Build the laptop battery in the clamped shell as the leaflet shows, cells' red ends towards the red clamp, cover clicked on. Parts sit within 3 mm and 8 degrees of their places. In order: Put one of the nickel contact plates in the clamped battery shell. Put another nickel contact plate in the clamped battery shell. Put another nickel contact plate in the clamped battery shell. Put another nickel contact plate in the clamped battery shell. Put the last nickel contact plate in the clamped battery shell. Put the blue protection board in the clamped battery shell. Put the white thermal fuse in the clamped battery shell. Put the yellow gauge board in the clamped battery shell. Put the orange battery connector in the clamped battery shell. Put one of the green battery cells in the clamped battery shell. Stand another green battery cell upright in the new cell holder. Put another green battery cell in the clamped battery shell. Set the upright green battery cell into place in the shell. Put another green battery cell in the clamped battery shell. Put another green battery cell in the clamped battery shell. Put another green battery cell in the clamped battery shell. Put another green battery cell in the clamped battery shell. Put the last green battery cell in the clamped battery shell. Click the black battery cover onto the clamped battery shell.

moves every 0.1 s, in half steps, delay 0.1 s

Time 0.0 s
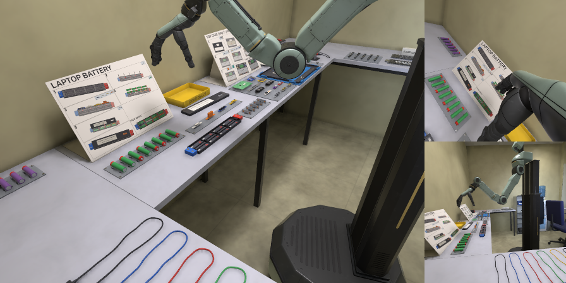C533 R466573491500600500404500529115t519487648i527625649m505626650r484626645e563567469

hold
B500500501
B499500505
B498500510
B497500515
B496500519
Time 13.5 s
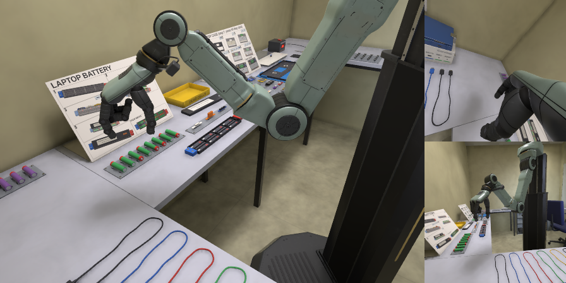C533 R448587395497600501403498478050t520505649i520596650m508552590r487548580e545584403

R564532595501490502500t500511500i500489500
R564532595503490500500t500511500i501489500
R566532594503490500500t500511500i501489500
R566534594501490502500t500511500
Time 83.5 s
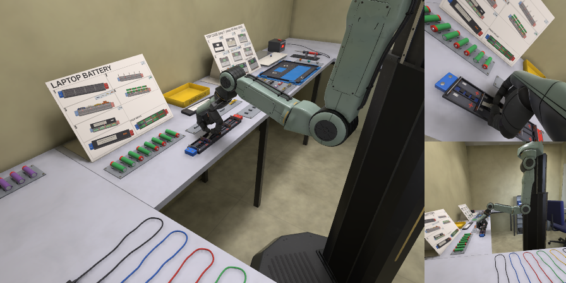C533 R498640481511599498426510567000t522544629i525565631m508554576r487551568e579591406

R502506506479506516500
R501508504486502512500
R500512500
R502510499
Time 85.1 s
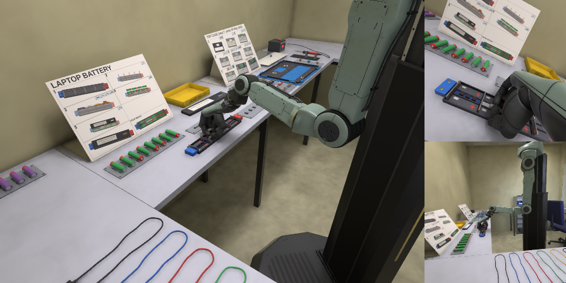C533 R498645481488598485426502568000t522543629i525565631m508554576r487551568e582591405

hold
R500502500500500500500t501504499i500496498
Rt500501499i500499499
Rt500499500i500501500
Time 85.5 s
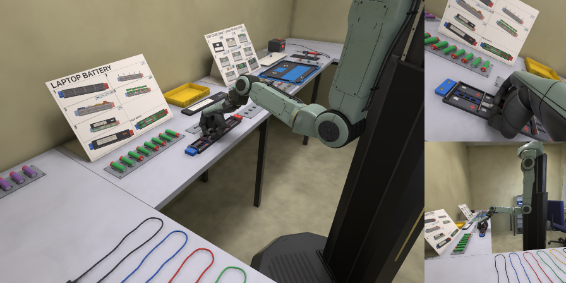C533 R498645481488598484426501567000t522543629i525565631m508554576r487551568e583591404

hold
Rt500499500i500502500
R500502500t500498500
Rt500496500i500505501
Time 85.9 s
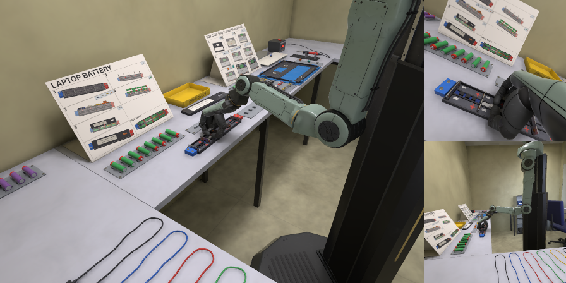C533 R498645481488598484426502568000t522542629i525565630m508554576r487551568e583591404

R500502500t500494500i499511501m500499504r500499503
Rt500496500i498512501m500500507r500498507
Rt500499500i498511501m500500507r500497508
R500500500i498507501m500500507r500499507
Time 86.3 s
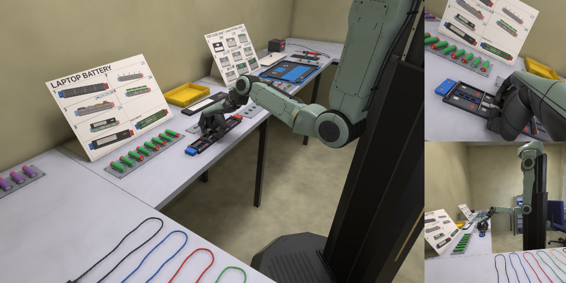C533 R498645481488598484426501567008t522537629i524573630m508554581r487549573e583591404

R498486501m500499506r500499505
R501470504t500501499m500499505r500500503
R507460520502500499500i500498500
R515460542t500501500i500496500r500500501
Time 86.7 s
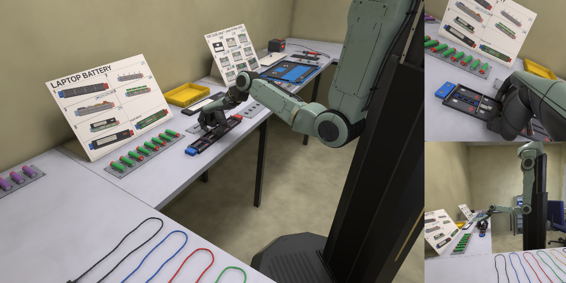C533 R499640482488598484426502568009t522538629i523579631m508553589r487548579e583591404

R523470573503500497500i500496500
R533484596506500495500i500497500
R538494608506500495500
R539498609506500495500i500499500
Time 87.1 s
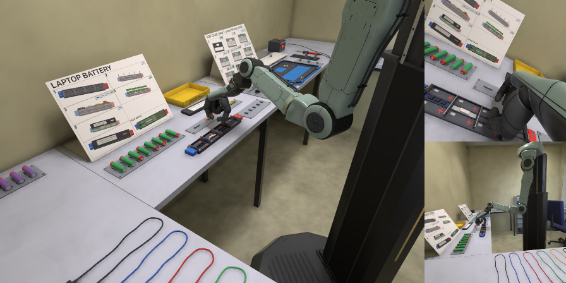C533 R505635499490599488426501568006t522539629i524575631m508552589r487548580e578591413

R540498611508500493500
R539498612509500492500
R537498610509500492500
R539500609509500495500
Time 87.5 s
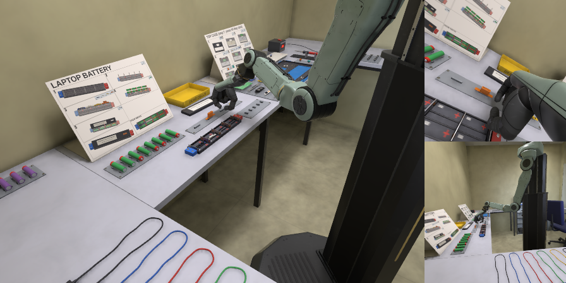C533 R512635522494599492426501567005t522539629i524574631m508552589r487548580e573587430

R539500609509500495500
R538500608509500495500
R534502597509500495500
R528506581
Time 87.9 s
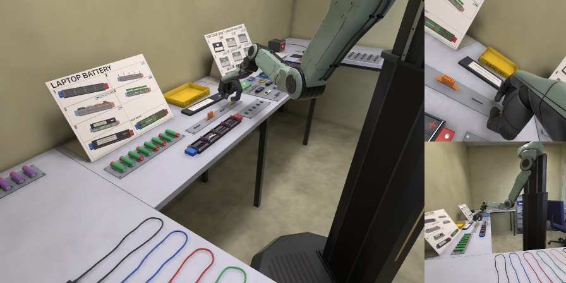C533 R521635547498600497426500567006t522539629i524574631m508552589r487548580e571579449

R519514555505502496500
R509518529
R504514510
R498508501503500500500
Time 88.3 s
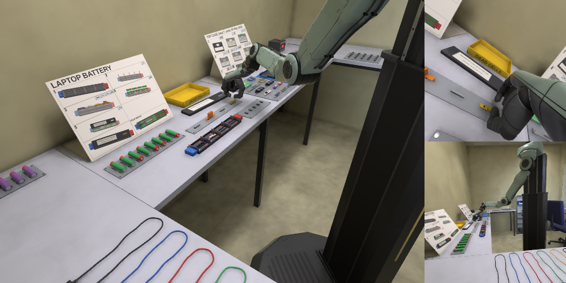C533 R526638560500600499426501567006t522539629i524574631m508552589r487548580e571571461

hold
hold
R500500500
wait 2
R500508500
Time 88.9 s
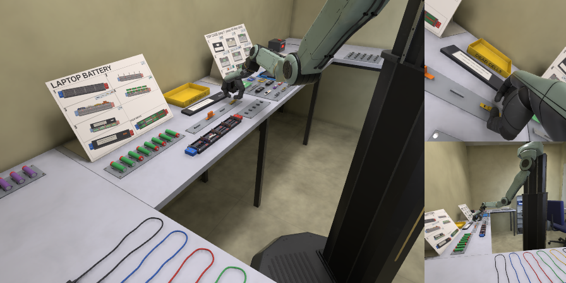C533 R526639560500600500426500567006t522539629i524574631m508552589r487548580e571571461

R501514502
R501514502
R500512500
R500510500
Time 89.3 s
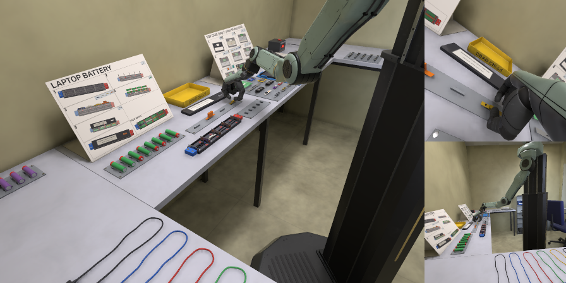C533 R526642561500600500426500567006t522539629i524574631m508552589r487548580e571571461

R500506500
hold
hold
Rt500501500i500498500
Rt501504500i501495500
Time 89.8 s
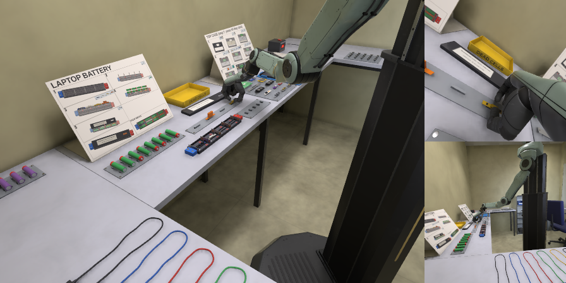C533 R526643561500600500426500567005t522539629i524574631m508552589r487548580e571571462

Ri501495500
Rt500504500i501495500
Rt500503500i501495500
Rt499503500i500495500
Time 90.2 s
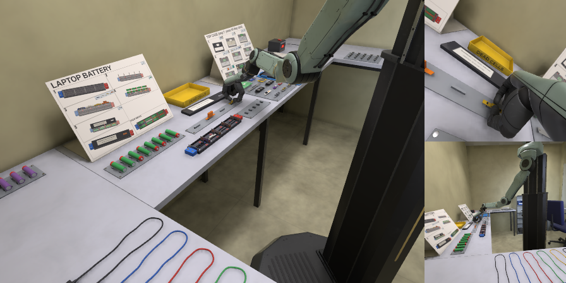C533 R526643561500600500426500567000t523543629i525569631m508552589r487548580e571571462

Rt500504500i500495500
Rt500500499i500499499
Rt501503498i501497497m500500498r500500498
Rt501504497i501496496m500500496r500500496
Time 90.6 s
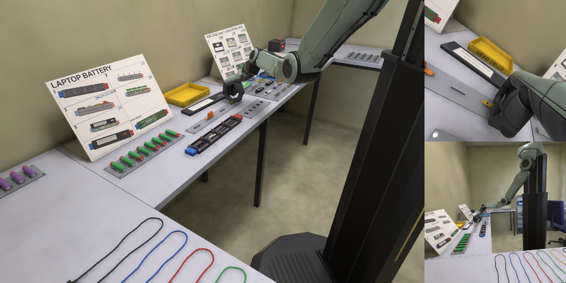C533 R526643561500600500426500567000t522544629i525566631m508553589r487548580e571571462

R502498499t501505498i501495498
R500486497m500500496r500500496
R498472494m500500496r500500497
R493464477m500500496r500500497
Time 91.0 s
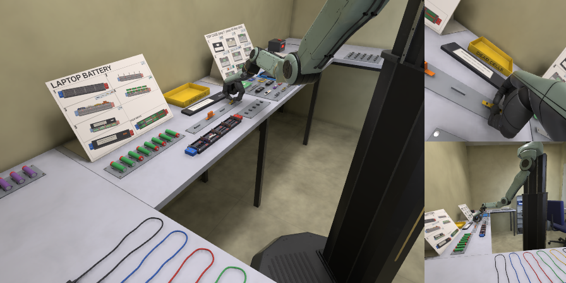C533 R526641560500600500426500567000t522544629i525565631m508553584r487548575e571571461

R486468454500500497500m500500496r500501497
R480478428499500496500
R474486409498500494500m500500496r500501497
R471496396499500493500
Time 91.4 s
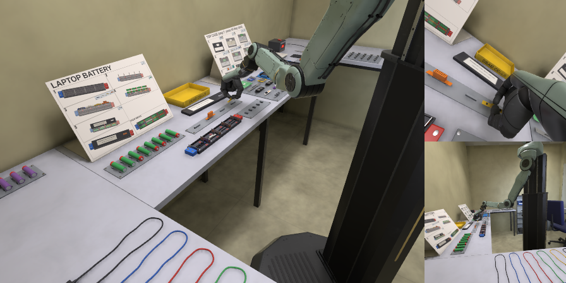C533 R523635548502600500426501567000t522544629i525565631m508553579r487549571e571578451

R470500389499500493500m500501497r500501497
R468502387498500494500
R468502387496500493500
R468504387496500493500r499502499
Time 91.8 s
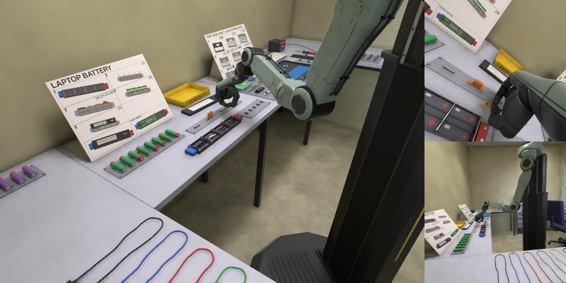C533 R516634524507600501427505568000t522544629i525565631m508554576r487550568e572586431

R468504390498500494500
R473508402498500494500
R477514422
R486522451
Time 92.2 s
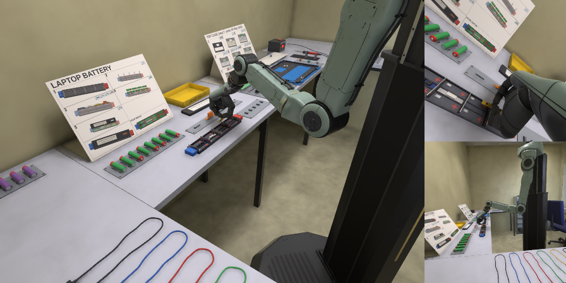C533 R511635501512599500427509568000t522544629i525565631m508554576r486552567e576590415

R493524474499500498500
R496518490
R499510498
R500504500
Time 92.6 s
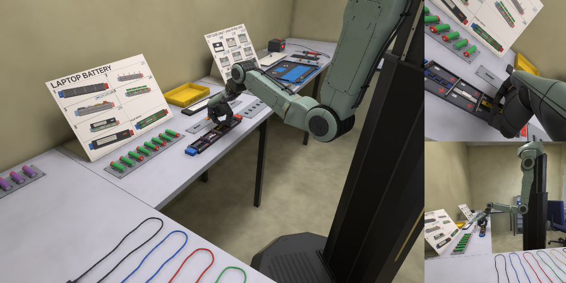C533 R509639495513599500427510568000t522544629i525565631m508554576r486552567e578591410

hold
hold
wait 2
R501502502495500507500
R501504502489500512500
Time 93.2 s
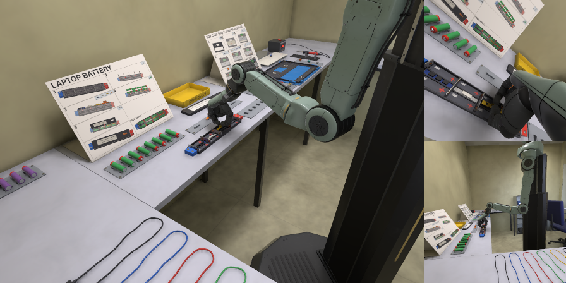C533 R509640495512599499427509568000t522544629i525565631m508554576r486552567e578591410

R504506502489500512500
R503508500494502508500
R500512500497502503500
R500512500
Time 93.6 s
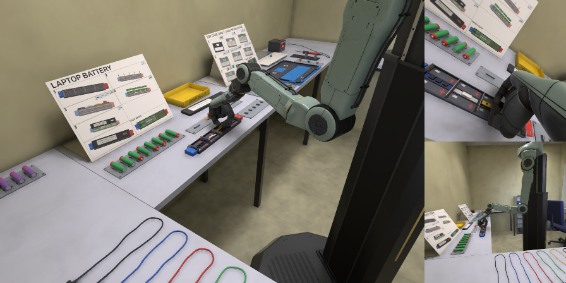C533 R509642495505600492427508568000t522544629i525565631m508554576r486552567e579591411

R499506498
R499504496
R499504498
R500506500
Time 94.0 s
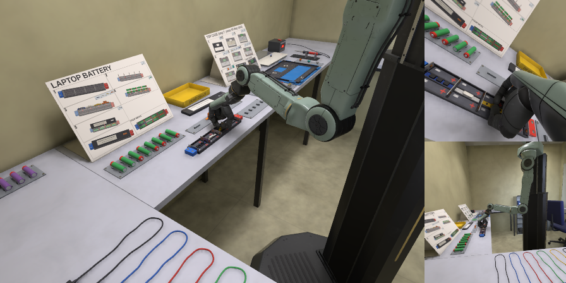C533 R509643495505600492427509568000t522544629i525565631m508554576r486552567e579591411

hold
R498504501
R500504500501498507500
R503504500502498514500
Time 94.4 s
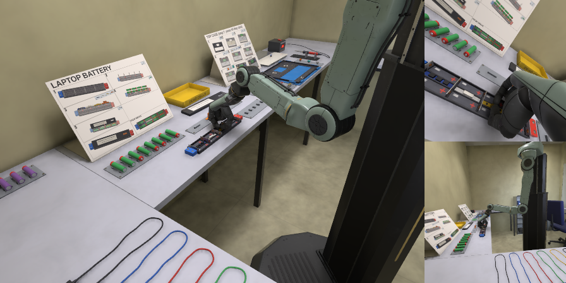C533 R509644495504600492427508568000t522544629i525565631m508554576r486552567e579591411

R504504499500500516500
R503504497500500516500
hold
R500502500500500503500
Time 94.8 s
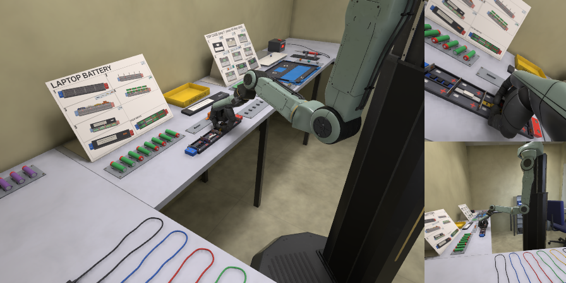C533 R509645495493600493426500567000t522544629i525565631m508554576r486552567e581591408

hold
hold
Rt500502499i500498499
Rt500499500i500500499
Ri500501500
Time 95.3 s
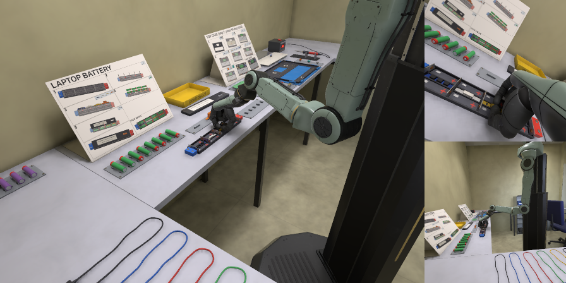C533 R509645495492599493426499567000t522544629i525565631m508554576r486552567e581591408

Rt500499500
Rt500499500i500502501
Rt500498500i500503501
Rt500495500i499507500m500500501r500500501
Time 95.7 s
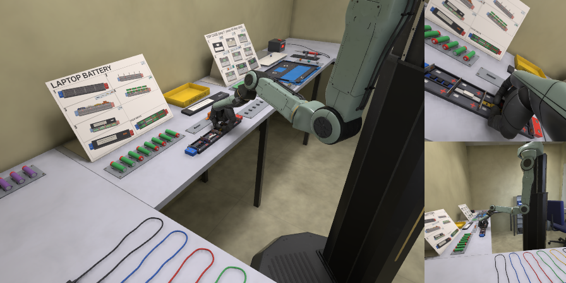C533 R509645495492599493426499567000t522542629i525566631m508554576r486552567e581591408

Rt500495500i498511500m500499506r500498505
Rt500496500i498511500m500500507r501497508
Rt500497500i498508500m500500507r501497508
Rm500500507r500499506
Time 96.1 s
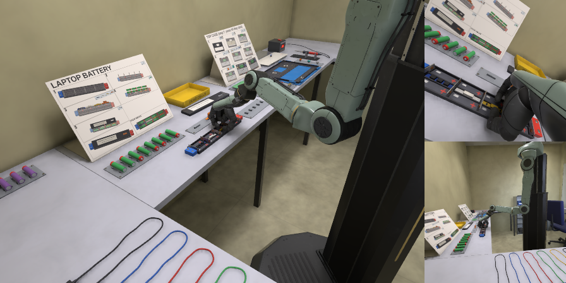C533 R509645495492599493426499567007t522538629i524575630m508553582r486549574e581591408

Rt501500500i499502501m500499507r500499505
Rt500502500i500501501
Rt500504499i500498500m500500499r500500499
Rt500505498i500497499m500500496r500500496
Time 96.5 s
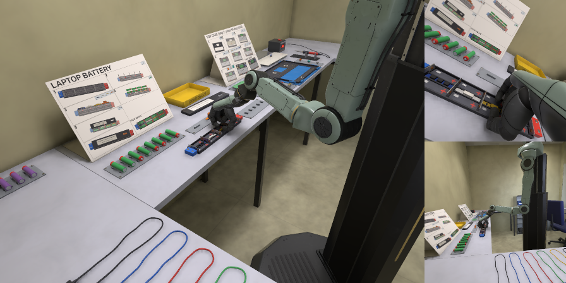C533 R509645495492599493426499567007t522538629i524576630m508552589r487548579e581591408

hold
Rm500500496r500500496
Rt500501500i500499500m500500496r500500497
R500492500m500500496r500500497
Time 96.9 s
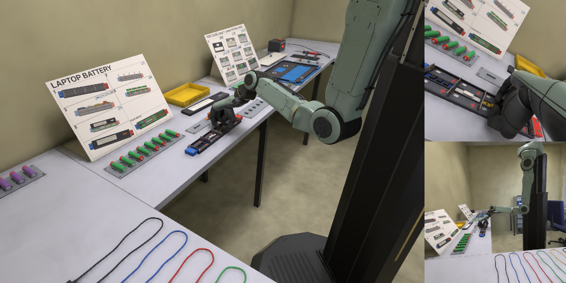C533 R509645495492599493426499567001t523543627i524574629m508552584r486548574e581591408

R500476500t500496502i500501502m500500506r500500506
R500464503
R498460504
R497464508
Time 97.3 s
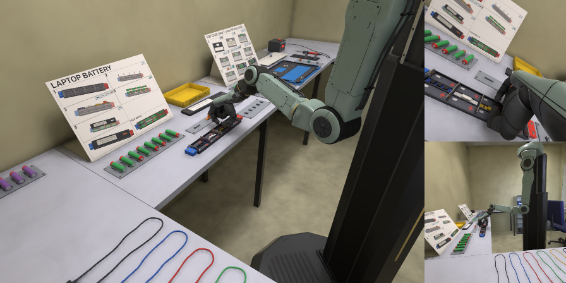C533 R509639496492599493426499567004t522540628i524574630m508552588r486548579e581591408

R495472515t500499500
R491482521
R490490525
R491494521
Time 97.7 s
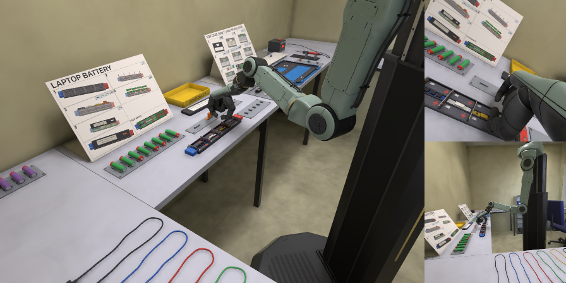C533 R508634498492599493426499567006t522539628i524574630m508552589r486548580e579591412

hold
hold
hold
Rt500499502i499501503
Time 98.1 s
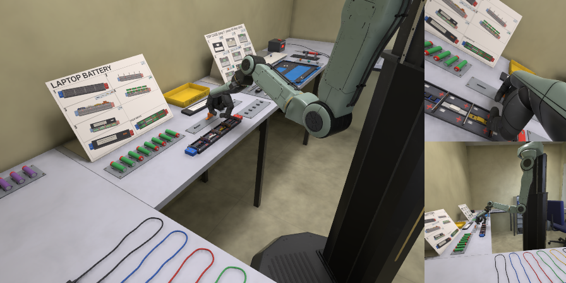C533 R507633501492599492426499567006t522539628i524574630m508552589r486548580e578590414

Rt500491510i497511512
Rt501478519i496530519
Rt499463518i497542514
Rt497462509i499534504
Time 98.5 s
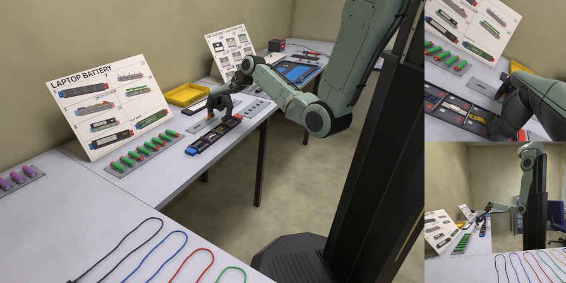C533 R507633501492599493426499567023t523528640i521589645m508552589r486548580e578590414

Rt498475501i500515499
Rt498488498i500506498
Rt499494498
hold
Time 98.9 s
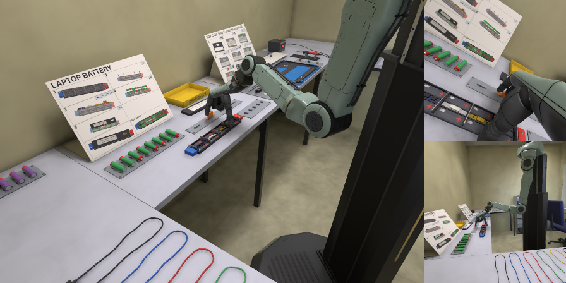C533 R507633501492599493426499567078t520490649i519622649m508552589r486548580e578590414

hold
R498496501t500506501i500492502
R498494501t500510502i500488502
R498492504t500512501i500487501
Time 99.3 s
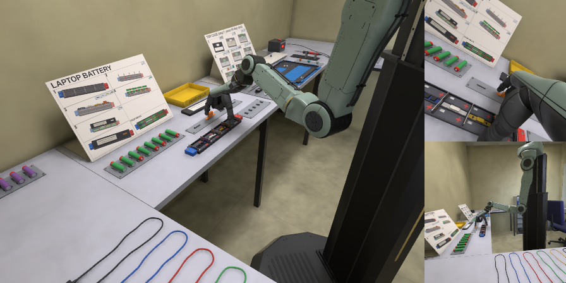C533 R506633501492599493426499567076t520491648i519620650m508552589r486548580e578590414

R497492508502500499500t500512500i500489500
R495492512t500510500i500490500
R495494512502500499500t500509500i500490500
R493494517t500509500i500489500
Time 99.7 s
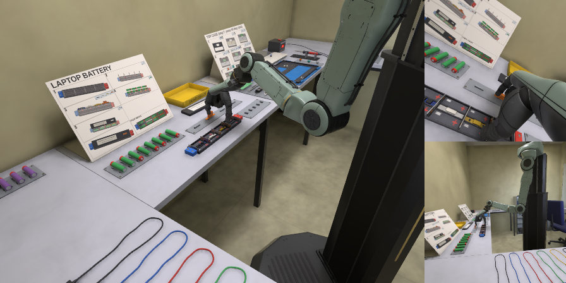C533 R506631503493600493426499567056t520504649i519606650m508552589r486548580e577590416

R490496519502500499500t500510500i500489500
R490498522503500497500t500510500i500489500
R488498523503500497500t500510500i500490500
R487498527505500496500t500509500i501490500
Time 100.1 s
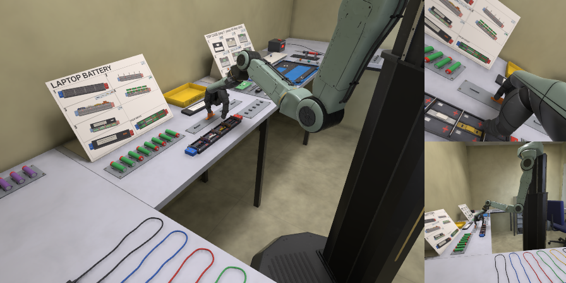C533 R504630508494600495426499567035t520518649i519590650m508552589r486548580e575589420

R487498530505500496500t500510500i501489500
R487498530505500496500t500510500i501489500
R488500529503500495500t500511500i500494500
R488500526503500497500t500501499
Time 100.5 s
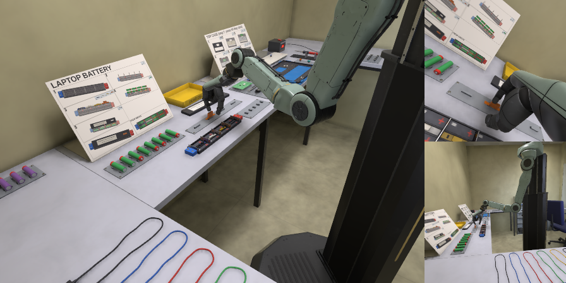C533 R501630515498600498426500567016t520530649i521577650m508552589r486548580e571588425

R490500522503500497500t500504499i501494499m500500499r500500499
R493500519t500501500i500499500m499500501r500500501
R493500517t500504500r500500501
R493500514503500500500t500504500m500500501
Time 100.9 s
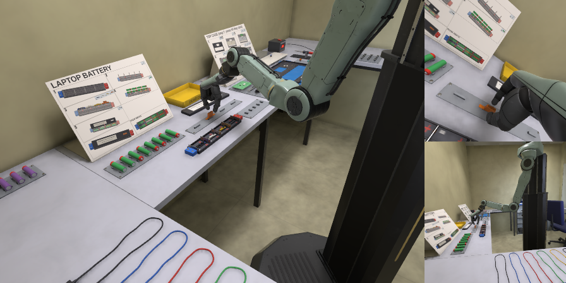C533 R499631519500600499426500567010t520534649i521574650m508552589r486548580e568586430

R497502508t500503499i500497499m500500499r500500499
R498504504t499500500i500500499m500500499
R500504503t500501500i500501500m500500501
R500506500m500500501
